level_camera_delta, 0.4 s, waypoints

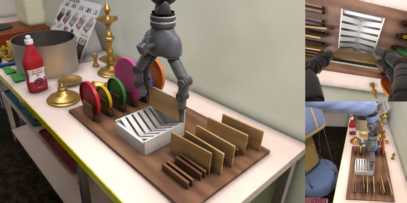R 25 344 684, 0 100 -1, -73 0 68, 105, tips 0 -68 177, 15 53 178, -15 66 178. Camera 471, 0 47 88, 100 0 0

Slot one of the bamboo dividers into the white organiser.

R498504502500499500485t500508501i500499500m500488500
